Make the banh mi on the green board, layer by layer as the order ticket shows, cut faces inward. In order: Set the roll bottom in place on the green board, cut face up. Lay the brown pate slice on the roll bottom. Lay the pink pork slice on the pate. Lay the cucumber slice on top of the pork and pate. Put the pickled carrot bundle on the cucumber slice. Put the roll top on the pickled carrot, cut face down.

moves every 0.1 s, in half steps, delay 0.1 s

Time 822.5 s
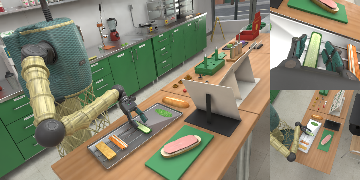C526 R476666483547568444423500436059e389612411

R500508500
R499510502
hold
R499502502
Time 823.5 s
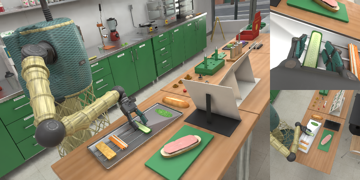C526 R476668483547568443423500436059e389612411

R498502504502500501490
R500504504500500500484
R501504503
hold
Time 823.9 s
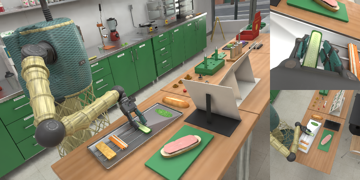C526 R476668483547568443423500436040e390612412

hold
hold
hold
R504480497
R506456496500498500500
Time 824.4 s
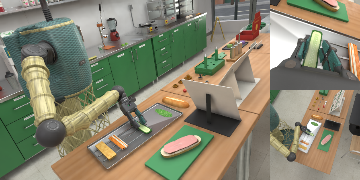C526 R476666483547568443423500436039e390611411

R511432490500490500500
R518418482500480500500
R528418469502470501500
R536430462502464501500
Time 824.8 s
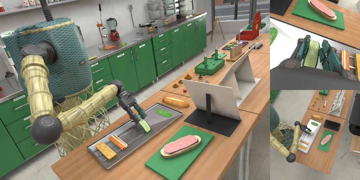C526 R479652480553568449431500428039e386599404

R544444454500462500500e440434458
R548458450500462500500e436442463
R550470446502462501500e438446468
R551480444502462501500e443452475
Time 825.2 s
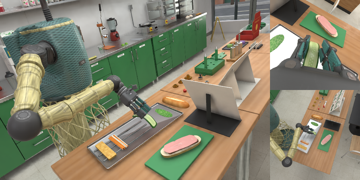C526 R489641470564569466454499411039e374585396

R552486443502462501500e448456480
R552490443500462500500e455460483
R551496444500462500500e466468488
R553498443502462501500
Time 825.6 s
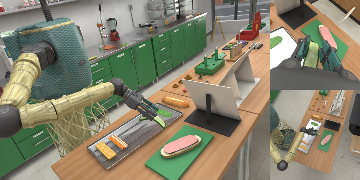C526 R500638457571569485480499402039e365577392

R552502441502462501500
R552504441502462501500
R552506443502464501500
R551508444500466500500
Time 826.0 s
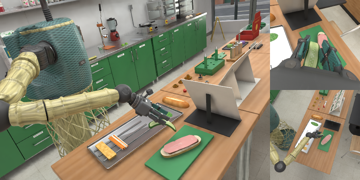C526 R512638444571570507509500400039e365568391

R547512447500470500500e530476503
R543514452500474500500e529490505
R537518460500478500500e528504507
R527518471500486500500
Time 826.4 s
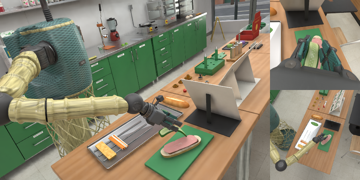C526 R522641433568570522531501405039e371566392

R516518485500492500500
R505510494
hold
hold
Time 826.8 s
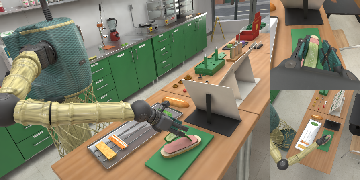C526 R525644429567570526536501407039e373568393

hold
hold
hold
hold
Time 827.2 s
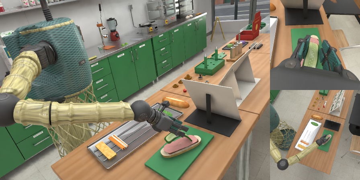C526 R525644430567570526536501407039e373567393

hold
R499514502497500501500
R498530504
R500540504
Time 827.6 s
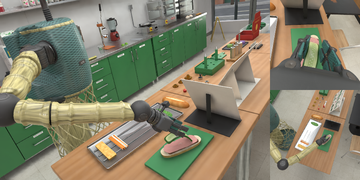C526 R525646430567570525536500407039e374568393

R501542503500498500500
R499536502
R500528500
R500522500
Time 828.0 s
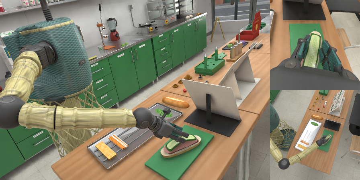C526 R525655430566570526537500407039e375572394

R499518502500500500519
hold
R500502500
hold
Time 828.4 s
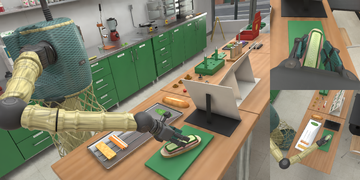C526 R525658430566570526537500407058e376573394

hold
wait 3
R501498503
hold
R499498502
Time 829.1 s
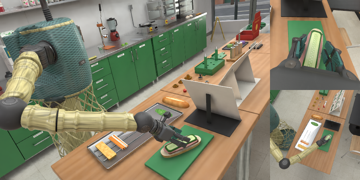C526 R525658430566570526537500407058e376573394

R499498502
hold
R499496502
R491480505500504500500
R480462508500506500496
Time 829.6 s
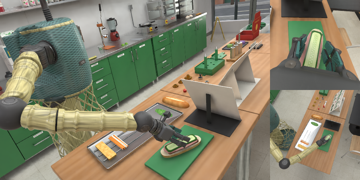C526 R524655430567570525535500406058e375571394

R462460515498514499500e459476487
R446466521500522500500
R436474523500526500500
R433480526500528500500
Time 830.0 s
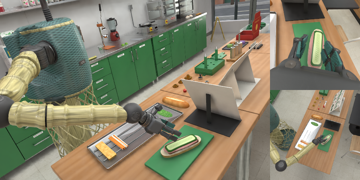C526 R511648435570570513518499402054e364568391

R427488527500532500500
R425490528500534500500e439532498
R423494527500536500500
R424498526501536498500
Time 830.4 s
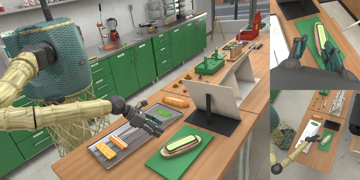C526 R496646440571570496495499400054e350574390

R425500527501536498500
R425504527500536500500
R425506528500536500500
R425510527500536500500
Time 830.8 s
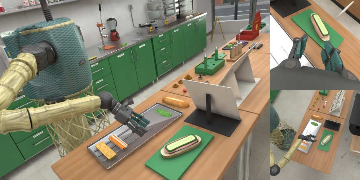C526 R477647446568569475465500406054e344577391

R425514527499536502500e497530505
R425518527499536502500
R423526527499536502500
R423534527499536502500
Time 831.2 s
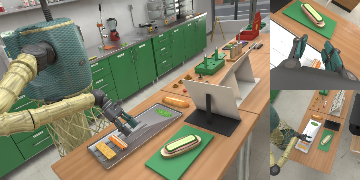C526 R460651452559569458441500419054e343583392

R425542527499536502500
R431548525499534502500
R441548521499528502500e513552515
R462542515499518502500e508540511
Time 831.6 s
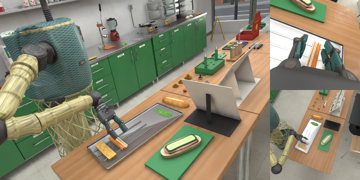C526 R447659456549569446425501433054e346593394

R479532508499508502500
R491516505
hold
hold
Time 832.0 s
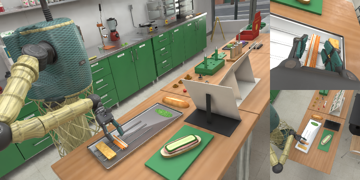C526 R444663457547569444423500436054e347595395

hold
R500502500
R501506498
R503508499
R503510499500498500500
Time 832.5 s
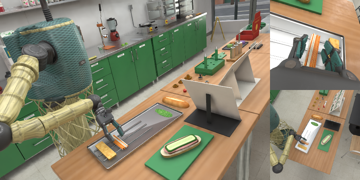C526 R444664457546569444423500436054e347596395

R501510498
R501510498
R500510500
R500510500
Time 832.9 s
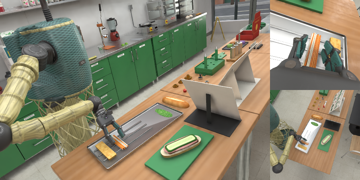C526 R445667457547569445424500435054e347596395

R502510501
R501510503
R500500500
hold
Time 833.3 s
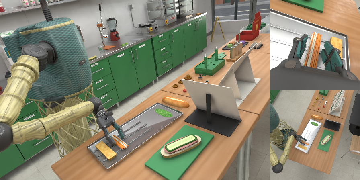C526 R445668457547569444424500435054e347596396

R500500500
hold
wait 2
R500500500500500500480
hold
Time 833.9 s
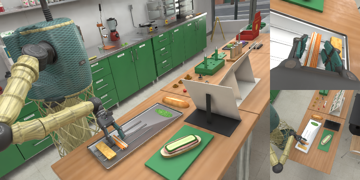C526 R445668456547569445424500435054e347596395

hold
hold
hold
hold
R504478500
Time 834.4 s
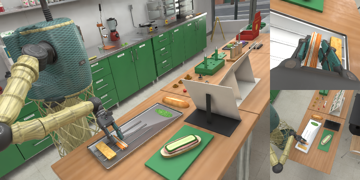C526 R444668457547569445424500435036e347596395

R507454499500498500500
R522432495500490500500
R538422489500480500500
R557430483499472502500
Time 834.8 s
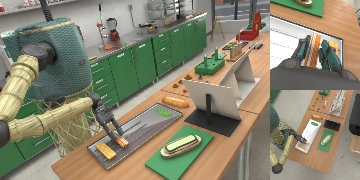C526 R449654455551569449429500430035e345588393

R575444478499466502500e482454487
R583460475500462500500e482462491
R583474475500462500500e488466492
R582482472500462500500e494472495
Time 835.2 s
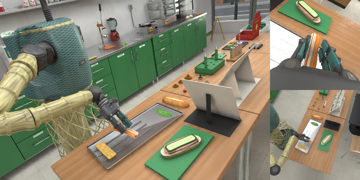C526 R464645450561569462448499415035e343579391

R584488473502462501500e498476495
R581494474502462501500e506480496
R581496474501462498500e516482499
R580500476501462498500e521486499
